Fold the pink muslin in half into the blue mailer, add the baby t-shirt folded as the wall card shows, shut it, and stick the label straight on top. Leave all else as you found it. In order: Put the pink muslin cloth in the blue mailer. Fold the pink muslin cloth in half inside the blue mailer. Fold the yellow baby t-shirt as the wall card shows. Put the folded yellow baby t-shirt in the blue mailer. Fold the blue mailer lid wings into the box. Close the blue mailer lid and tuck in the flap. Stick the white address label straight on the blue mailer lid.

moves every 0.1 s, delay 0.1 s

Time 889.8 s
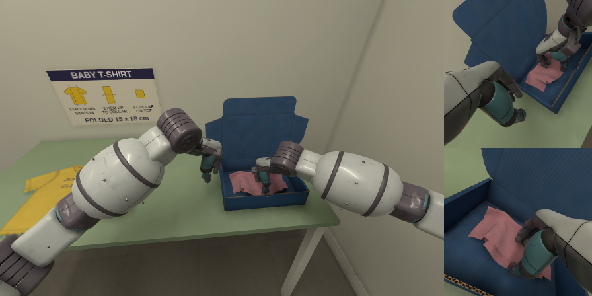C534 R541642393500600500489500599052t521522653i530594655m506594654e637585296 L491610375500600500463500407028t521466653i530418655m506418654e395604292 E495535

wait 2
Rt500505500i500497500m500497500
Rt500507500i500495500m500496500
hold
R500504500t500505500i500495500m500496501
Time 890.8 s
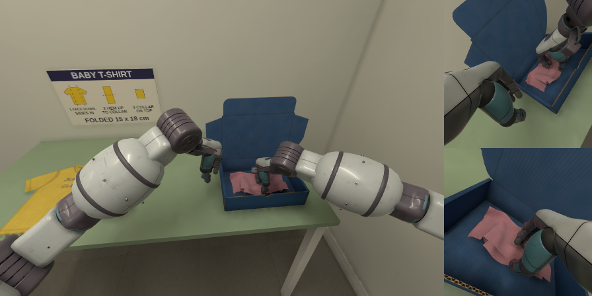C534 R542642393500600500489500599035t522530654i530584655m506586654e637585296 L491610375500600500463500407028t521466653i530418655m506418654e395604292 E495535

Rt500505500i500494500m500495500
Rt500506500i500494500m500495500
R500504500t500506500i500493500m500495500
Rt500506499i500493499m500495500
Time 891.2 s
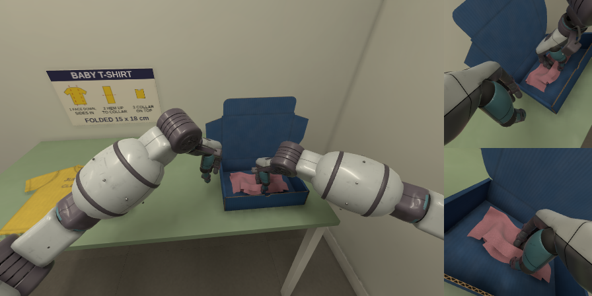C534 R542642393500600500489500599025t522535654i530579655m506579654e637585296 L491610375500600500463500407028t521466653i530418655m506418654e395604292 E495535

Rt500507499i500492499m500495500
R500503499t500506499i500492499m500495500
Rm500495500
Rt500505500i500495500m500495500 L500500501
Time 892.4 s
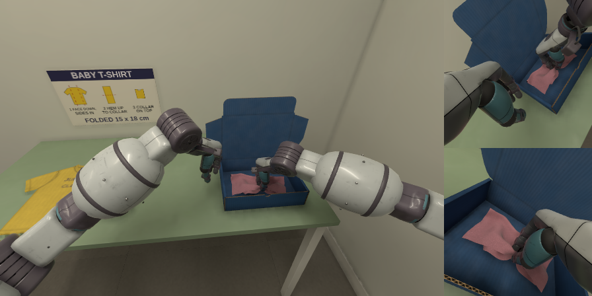C534 R541642393500600500489500599000t521544654i530566656m506563655e637585296 L491610375500600500463500407028t521466653i530418655m506418654e395604292 E495535

Rt504531488i499477491m500492495
R500504500t504534486i498476489m501490494
hold
R501503500
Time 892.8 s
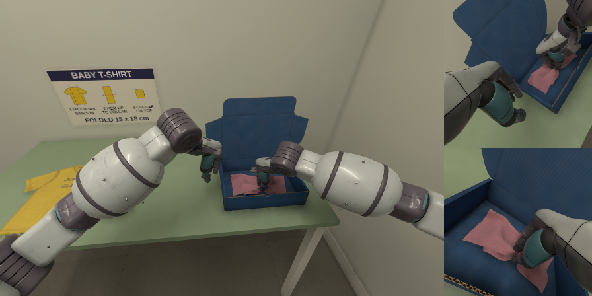C534 R542642393500600500489500599000t520545654i530564655m506564654e637585296 L491610375500600500463500407028t521466653i530418655m506418654e395604293 E495535

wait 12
R500504500
hold
hold
R499503500
hold
hold
hold
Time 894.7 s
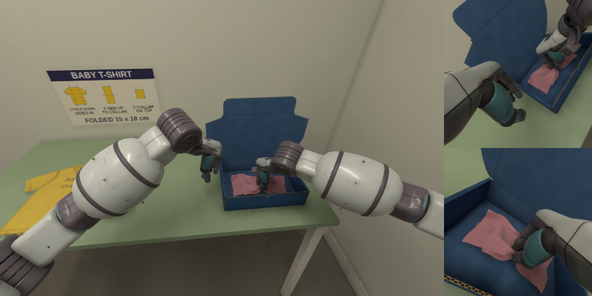C534 R542642393500600499489501599000t521545654i531564655m507564654e636585296 L491610375500600500463500407028t521466653i530418655m506418654e395604293 E495535

hold
R500499500
R500498501
R499495502
R499491502
R499487502
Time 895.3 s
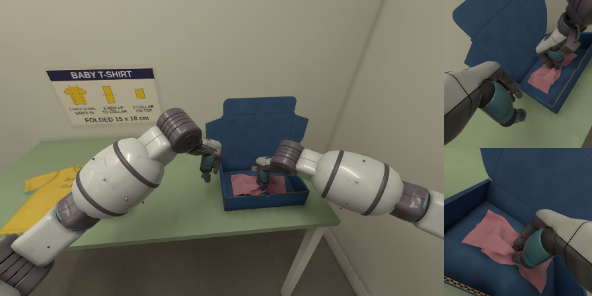C534 R541641393500600499489501599000t521545654i531564655m507564654e636584296 L491610375500600500463499407028t521466653i530418655m506418654e395604292 E495535

R500487502
R500486502
R500486503
R500486503
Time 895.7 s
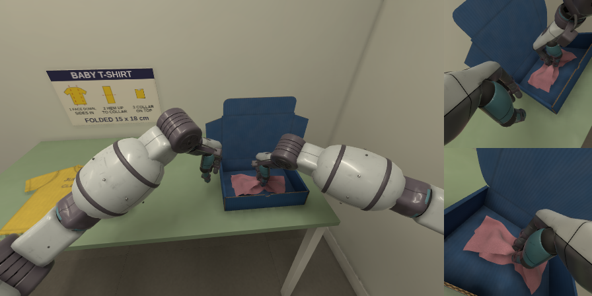C534 R541636394500600500489500599000t521545654i531564655m507564654e636583297 L491610375500600500463500407028t521466653i530418655m506418654e395604292 E495535

R499486503
R499486503
R499486503
R500488502
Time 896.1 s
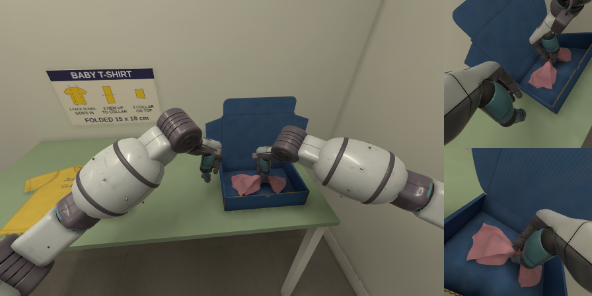C534 R541629395500600500489500599000t521545654i531564655m507564654e636580299 L491610375500600500463500407028t521466653i530418655m506418654e395604292 E495535

R500489502e501493503
R500492502
R500494501
R500496501
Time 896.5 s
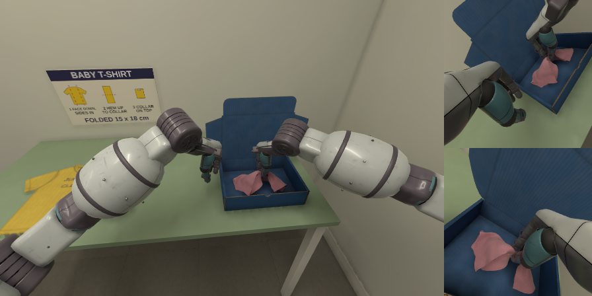C534 R541625396500600499489501599000t521545654i531564655m507564654e636578300 L491610375500600500463500407028t521466653i530418655m506418654e395604292 E495535

R500498500501500500500
hold
R500501500
hold
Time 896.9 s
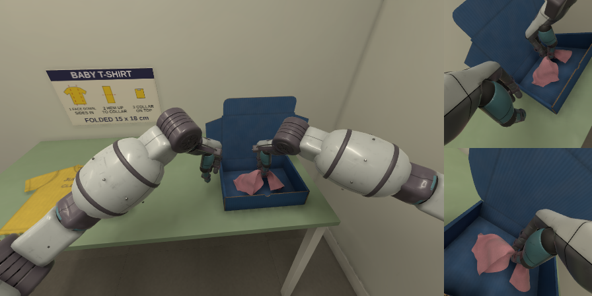C534 R541624396500600500489500599000t521545654i531564655m507564654e636578299 L491610375500600500463500407028t521466653i530418655m506418654e395604292 E495535

hold
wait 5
R500502501
R500504501501500500500
R500507502502500500500
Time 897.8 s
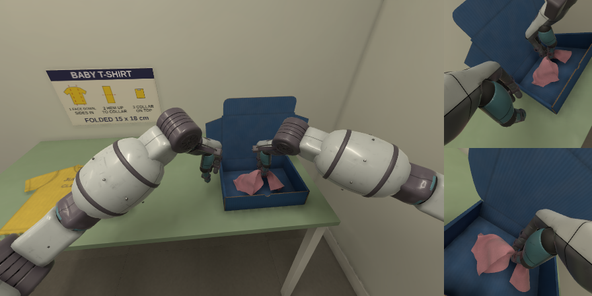C534 R541625397500600501489499599000t521545654i531564655m507564654e636579299 L491610375500600500463500407028t521466653i530418655m506418654e395604292 E495535

R500508503503500501500
R500510504504500501500
R499511504504500500500
R499512504504500500500
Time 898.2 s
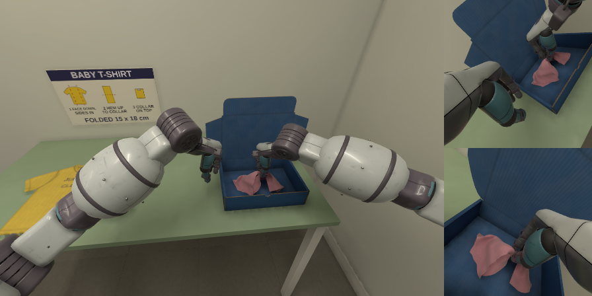C534 R541629398499600506489494599000t521545654i531564655m507564654e636581298 L491610375500600500463500407028t521466653i530418655m506418654e395604292 E495535

R499511505504500501500
R500512505505500501500
R499512504505500500500
R499512504505500500500
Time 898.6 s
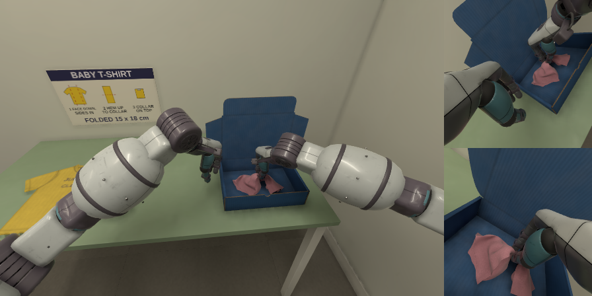C534 R540634401499599512489488599000t521545654i531564655m507564654e636584297 L491610375500600500463500407028t521466653i530418655m506418654e395604292 E495535

R498511504505500501500e499505497
R498511504505500501500e500504497
R498509504504500500500
R499508503503500500500
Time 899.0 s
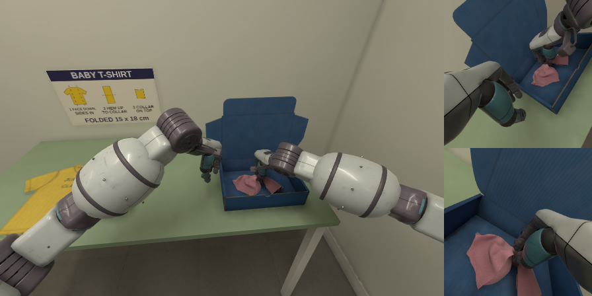C534 R540638403498598518489482598000t521545654i531563655m507564654e636587296 L491610375500600500463499407028t521466653i530418655m506418654e395604292 E495535

R499505502m500489495
R500504501
R500502500501501500500
hold
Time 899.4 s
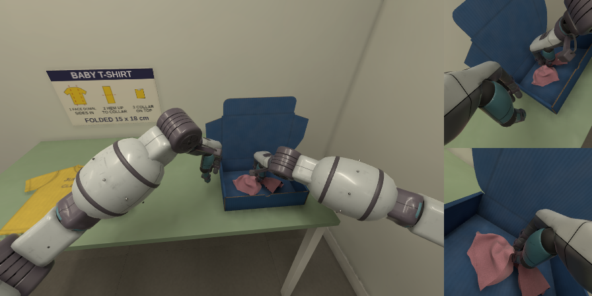C534 R539640403498598520489480597000t521545654i531563655m507564655e635588295 L491610375500600500463500407028t521466653i530418655m506418654e395604292 E495535

hold
hold
Rt504532487i497478491m500490495
Rt503520492i498490495m500498497
Rt501502497i498507499m499510499
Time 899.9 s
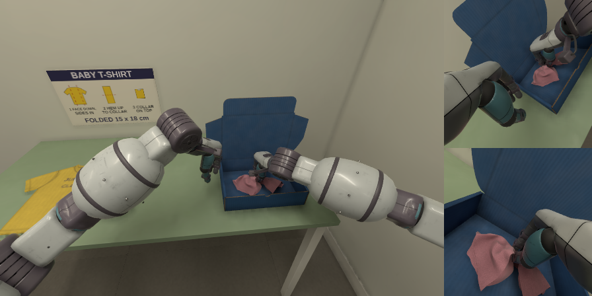C534 R539640403498598520490480597000t521544654i531563655m506564655e635588295 L491610375500600500463500407028t521466653i530418655m506418654e395604292 E495535

Rt500492499i499515500m500516500
Rt501488500i500518499m500515500
hold
Rt500496501i500505500m500502500
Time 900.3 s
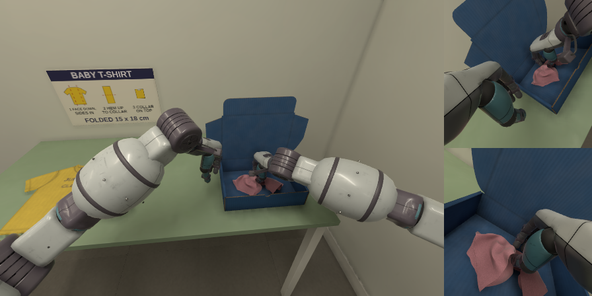C534 R539640403498598520490479597025t521536653i530581654m506581654e635588295 L491610375500600500463500407028t521466653i530418655m506418654e395604292 E495535

Rt500499501
hold
Ri500499500
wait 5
Rt500500499
hold
hold
hold
R500497500
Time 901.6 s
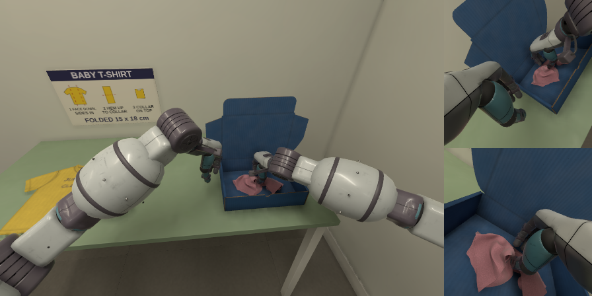C534 R539640403498598520490479597025t521535653i530581654m506581654e635588295 L491610375500600500463500407028t521466653i530418655m506418654e395604292 E495535

R500493499499499500500
R501488499
R501485498499500500500
R501483497498500500500
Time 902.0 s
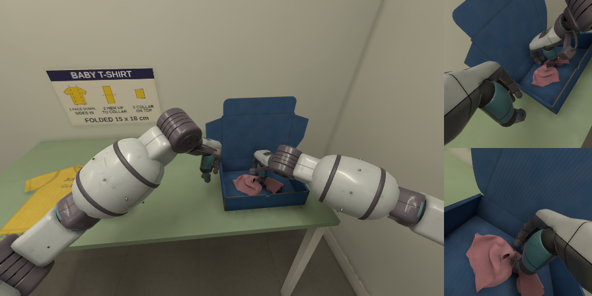C534 R540636403498598520489480597026t521535653i530581654m506581654e636586295 L491610375500600500463500407028t521466653i530418655m506418654e395604292 E495535

R502482496
R503483496497500500500
R504484496496500500500
R506484496495500500500
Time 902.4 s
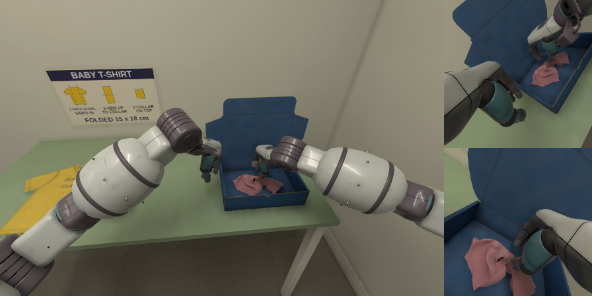C534 R540629401498599516489484598026t521535653i530581654m506581654e637583296 L491610375500600500463500407028t521466653i530418655m506418654e395604292 E495535

R507485496495499500500e505486502
R510485496495500499500
R512486495495500499500
R513487494495500500500
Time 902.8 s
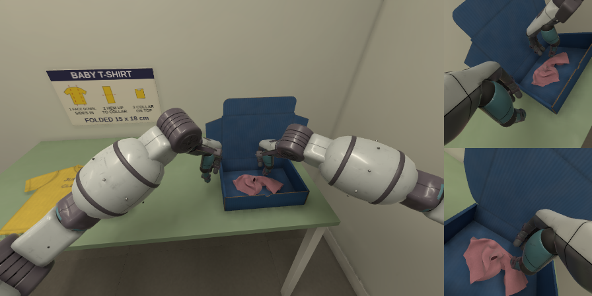C534 R544623399499600510489490599026t521535653i530581654m506581654e640578296 L491610375500600500463500407028t521466653i530418655m506418654e395604292 E495535

R515488495495500500500
R515488495495500499500
R514490496496500499500
R511493496497500500500
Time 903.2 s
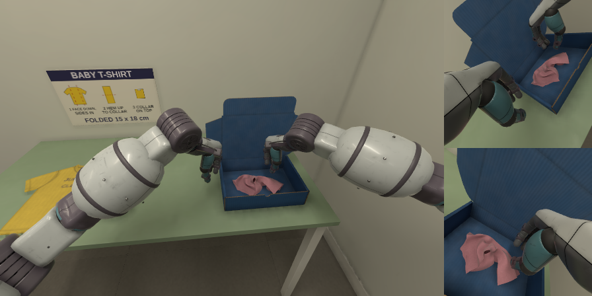C534 R550618397499600503489497599026t521535653i530581654m506581654e643574294 L491610375500600500463500407028t521466653i530418655m506418654e395604292 E495535

R509496497498500500500
hold
R501499500499500500500
hold
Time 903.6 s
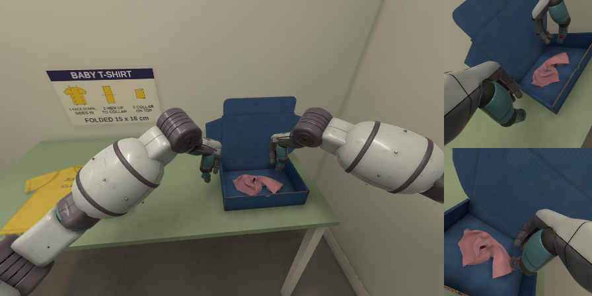C534 R553616396499600501489499599026t521535653i530581654m506581654e644573294 L491610375500600500463500407028t521466653i530418655m506418654e395604292 E495535

hold
R500503498500501500500
R501505497500502500500
R501509495500504499500
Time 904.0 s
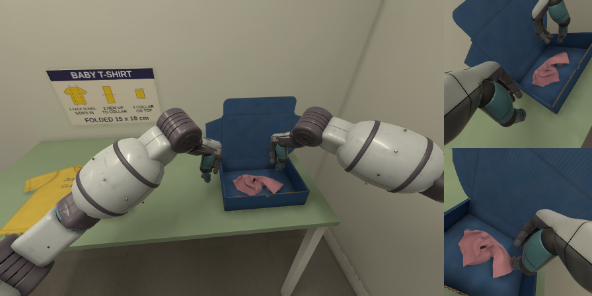C534 R553617395499600500490500599026t521535653i530581654m506581654e644573293 L491610375500600500463500407028t521466653i530418655m506418654e395604292 E495535

R500511494500505499500
R499513492500506500500
R500514492500506500500e501504497
R501515492500507500500e499503499
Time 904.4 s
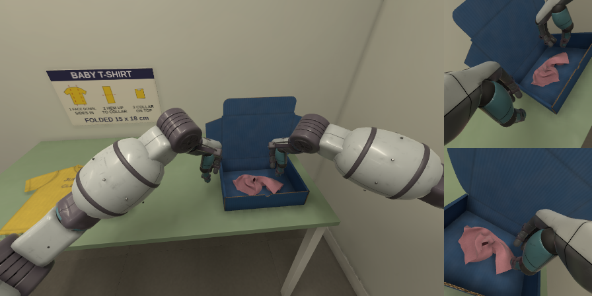C534 R553621392500600500497500600026t521535653i530581654m506581654e644575292 L491610375500600500463500407028t521466653i530418655m506418654e395604292 E495535

R501515494500507499500
R500515494500506500500
R499516494500506500500
R500516495500505500500
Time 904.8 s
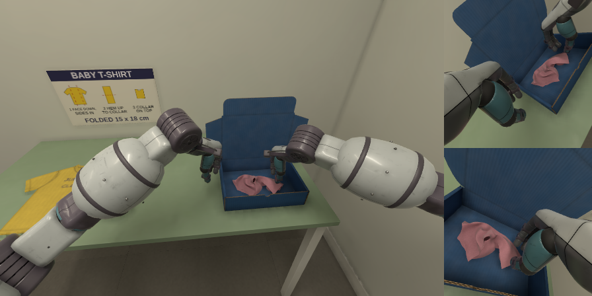C534 R554628390500600500507500600026t521535653i530581654m506581654e644578291 L491610375500600500463500407028t521466653i530418655m506418654e395604292 E495535

R500516496499504500500
R501516497500503499500
R500516497500503499500
R500516497500502500500
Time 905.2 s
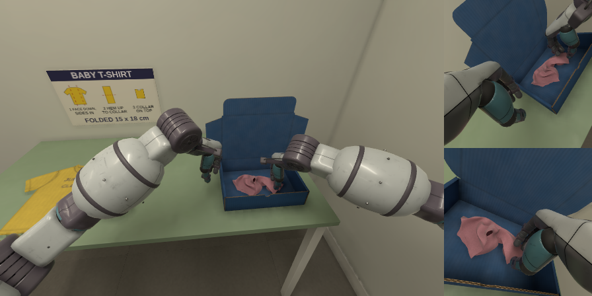C534 R554634388500600500512500599026t521535653i530581654m506581654e643581291 L491610375500600500463500407028t521466653i530418655m506418654e395604292 E495535

R500513497500502500500
R500511498
R499508499500501500500e500500501
Re500498501
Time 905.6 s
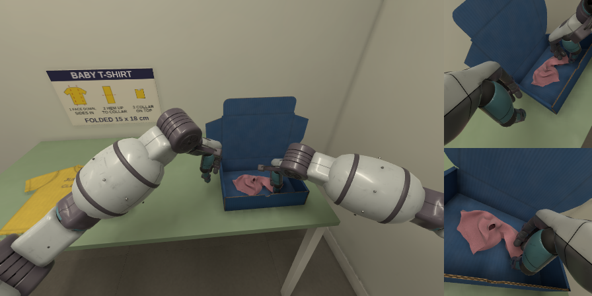C534 R554640387501600500515500599026t521535653i530581654m506581654e642583291 L491610375500600500463500407028t521466653i530418655m506418654e395604292 E495535

R500501500
hold
hold
hold
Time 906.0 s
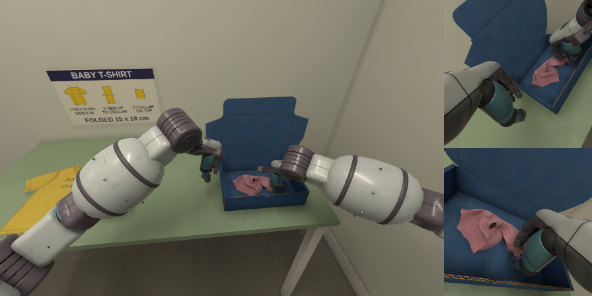C534 R553641387500600500515500599026t521535653i530581654m506581654e642583291 L491610375500600500463500407028t521466653i530418655m506418654e395604292 E495535

hold
R500501500
R500502500
R500503500
hold
R500502500t500503500i500498500m500499500
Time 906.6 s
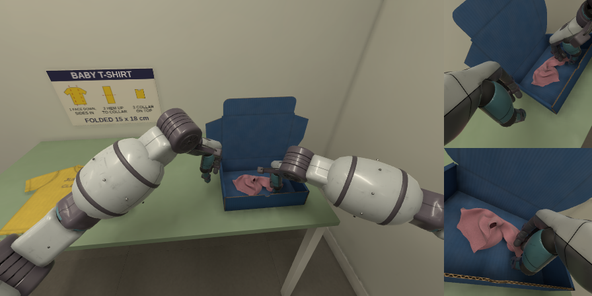C534 R554642387500600500515500599026t521535653i530581654m506581654e642583290 L491610375500600500463500407028t521466653i530418655m506418654e395604292 E495535

R500503500t501507499i500495499m500498500
R500503500t500500501i500501500m500500501
R500502500
R500502500i500503501m500502500
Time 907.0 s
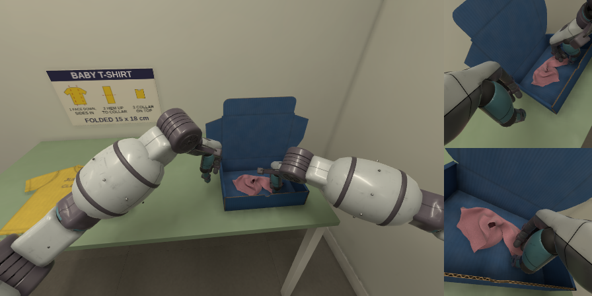C534 R554642387500600500515500599023t522537653i530580654m506580655e642584290 L491610375500600500463500407028t521466653i530418655m506418654e395604292 E495535

hold
Rt500499500m499502500
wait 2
Rt500502500i500499500
Rt500505500i500496500m500497501
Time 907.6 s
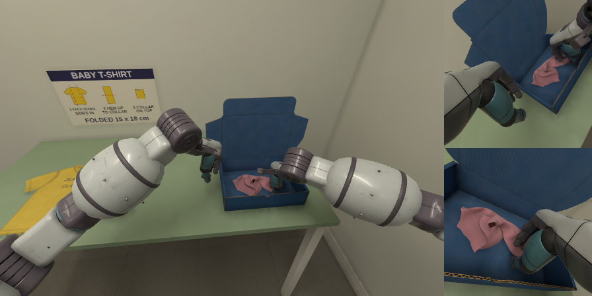C534 R553642387500600500515500599025t521535654i530580655m505581654e642584290 L491610375500600500463500407028t521466653i530418655m506418654e395604292 E495535

R500502500t500506500i500494500m500496501
Rt500506500i500494500m500495500
Rt500505500i500494500m500494500
Rt500505500i500494500m500494500
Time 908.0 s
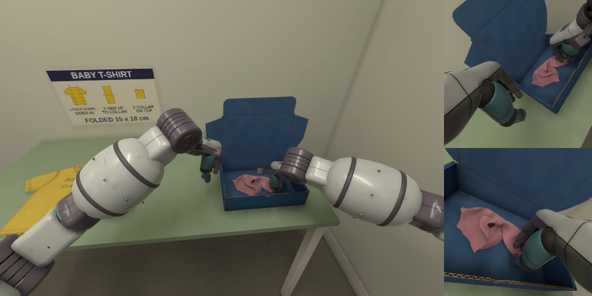C534 R553642387500600500515500599012t521542654i530574655m505575655e642584290 L491610375500600500463500407028t521466653i530418655m506418654e395604292 E495535

Rt500505500i500493500m501495500
R500503500t500505500i500493500m501494500
Rt500506500i500492499m500494500
Rt500506500i500491499m500495500
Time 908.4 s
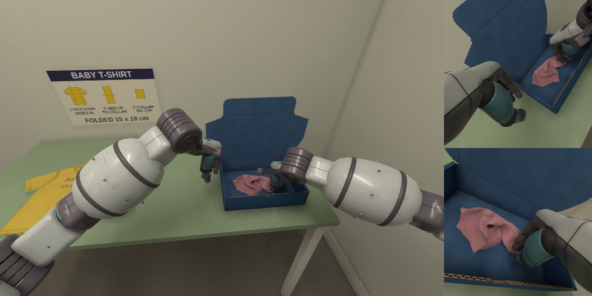C534 R553642387500600500515500599000t521548654i530568656m506568655e642584290 L491610375500600500463500407028t521466653i530418655m506418654e395604292 E495535

R500502499t500506500i500494499m500494500
Rt500504499i500497499m500494500
Rt501516495i499488496m500495498
R500503500t503529489i498480492m501492495
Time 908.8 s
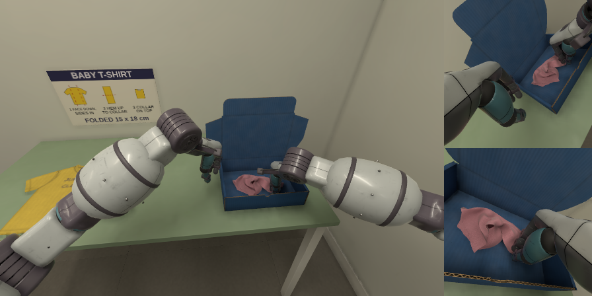C534 R553642387500600500515500599000t521547655i530564655m506563655e642584290 L491610375500600500463500407028t521466653i530418655m506418654e395604292 E495535

Rt504538484i498476490m501490494
R501502500
hold
hold
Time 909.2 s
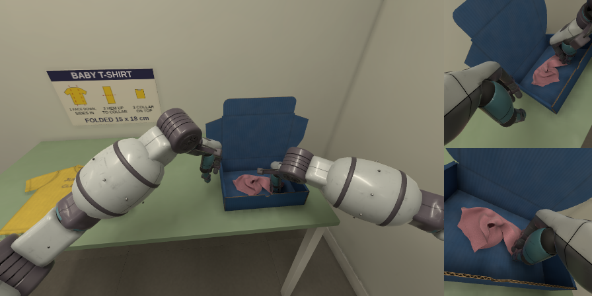C534 R553642387500600500515500599000t520548655i531562655m506560654e642584290 L491610375500600500463500407028t521466653i530418655m506418654e395604292 E495535

hold
R500502500
hold
hold
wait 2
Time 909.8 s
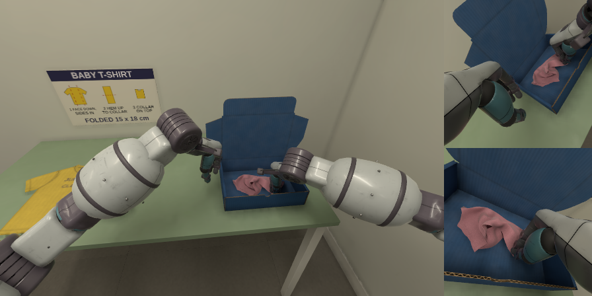C534 R553643387500600500515500599000t517553653i531558653m506561654e642584291 L491610375500600500463500407028t521466653i530418655m506418654e395604293 E495535

R500503501
hold
R501502500
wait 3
R501499500
R501497501500499500500
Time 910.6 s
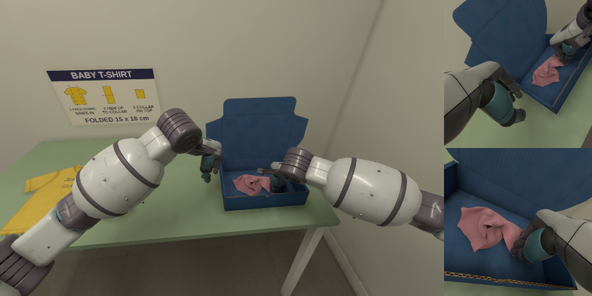C534 R553643387500600500515500599000t518553653i531558653m506561654e642584290 L491610375500600500463500407028t521466653i530418655m506418654e395604292 E495535

R501494501
R501491500500498500500
R501488500
R502486501500498500500
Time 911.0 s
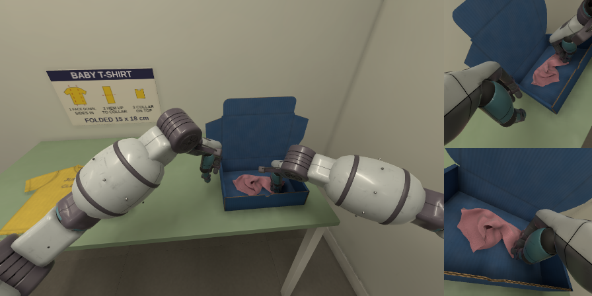C534 R554639387500600500513500599000t517553653i531558653m506561654e643582290 L491610375500600500463500407028t521466653i530418655m506418654e395604292 E495535

R502486501500498500500
R502487500500498500500
R501487500500498500500
R501487501500498500500t504499500i499507501m500503501
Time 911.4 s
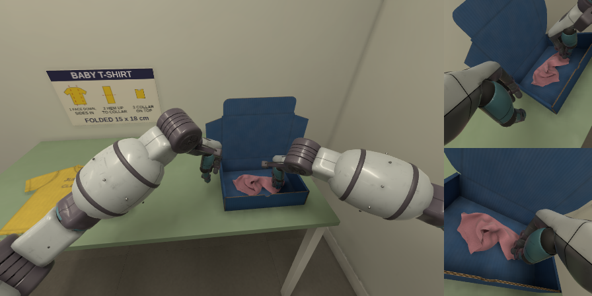C534 R555634387500600500510500599000t517553653i531558653m506561654e644580290 L491610375500600500463500407028t521466653i530418655m506418654e395604292 E495535

R501488501500498500500t503498500i500507502
R501490500500498500500t503498500i500506501m500503501
R501492500500498500500t503502499i501502500m500501500
R501493500i500499499
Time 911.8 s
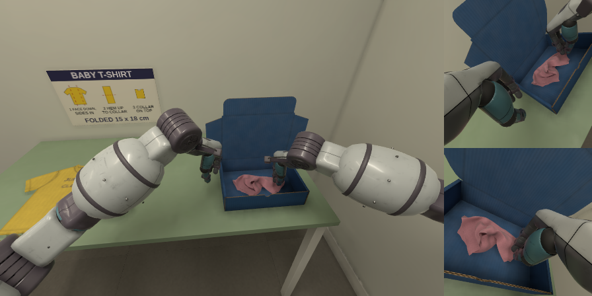C534 R555629387500600500507500600000t519551653i531565655m506564655e645578290 L491610375500600500463500407028t521466653i530418655m506418654e395604292 E495535

Rt501502499
Rt501502499m500499500
Rt501503499
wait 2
R500500501500501500500
R500500501500502500500
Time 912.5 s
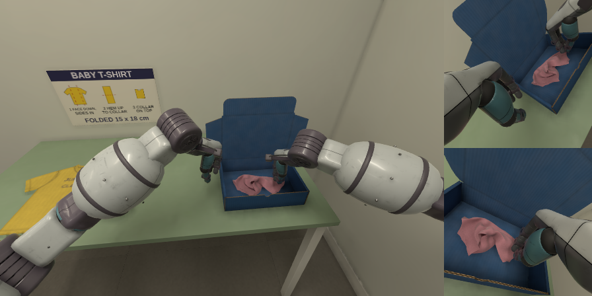C534 R555628387500600500507500600000t519552652i531564654m506564655e645578290 L491610375500600500463500407028t521466653i530418655m506418654e395604292 E495535

R499501502500504500500e499498503
R499502502500505500500
R499502503500506500500
R499504502500506500500
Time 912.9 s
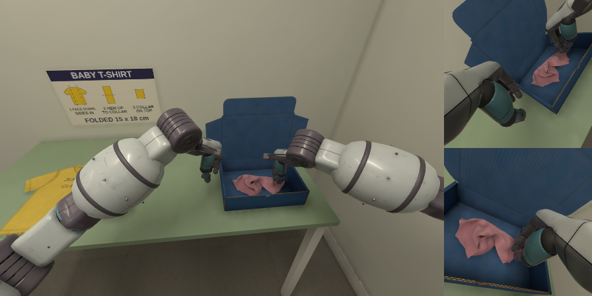C534 R555628388500600500513500599000t519552652i531564654m506564655e644578291 L491610375500600500463500407028t521466653i530418655m506418654e395604292 E495535

R498506502500506500500
R499507502500507500500
R499507503500507500500
R499507503500507500500
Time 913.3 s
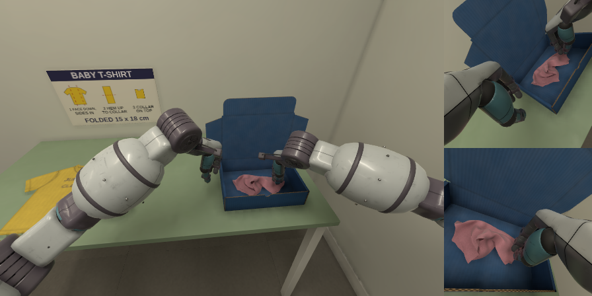C534 R555631389500600500522500597000t519552652i531564654m506564655e641580293 L491610375500600500463500407028t521466653i530418655m506418654e395604292 E495535

R498508502500506500500
R499509501500506500500
R499510501500506500500
R499511500500506500500t501502499
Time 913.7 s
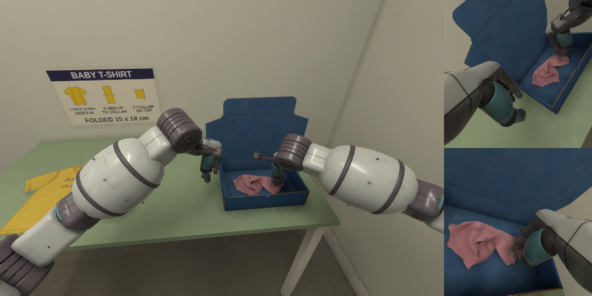C534 R554634390499600500530500595000t519552652i531564654m506564655e639582294 L491610375500600500463500407028t521466653i530418655m506418654e395604292 E495535

R499512500500506500500
R500513501500505499500
R500511501500504499500
R499509500500503500500
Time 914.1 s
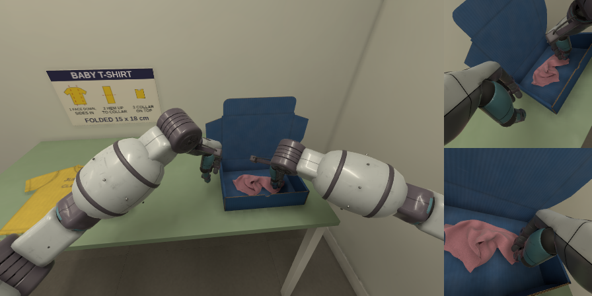C534 R554639390500600500538500592000t519551652i531564654m506564654e636586295 L491610375500600500463500407028t521466653i530418655m506418654e395604292 E495535

Rt502510498i500492498m500496499
Rt503521493i499485495m501492497
Rt505531488i498478491m501489495
Rt505531487
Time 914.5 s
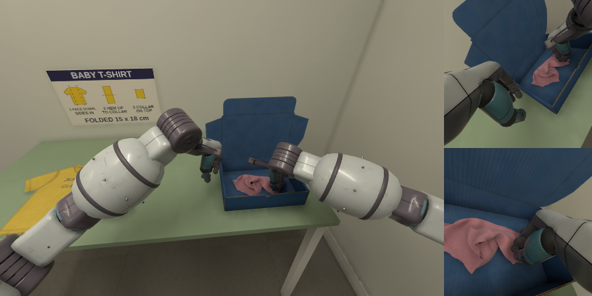C534 R553641390500600500540500592000t519553653i532562655m505563654e636587295 L491610375500600500463500407028t521466653i530418655m506418654e395604292 E495535

Rt506531487i497479490
Ri500478490
R500501500
R500502500
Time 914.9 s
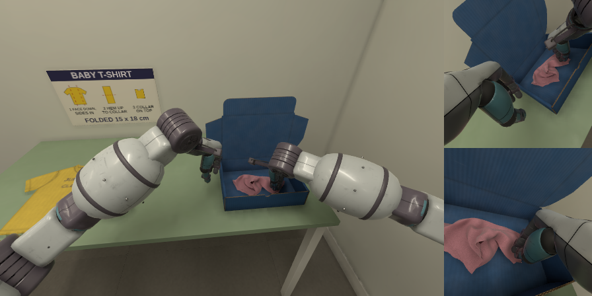C534 R554641390500600500540500592000t518555653i530562655m505563655e636587295 L491610375500600500463500407028t521466653i530418655m506418654e395604292 E495535

R500502500
hold
R500501500
R500502500
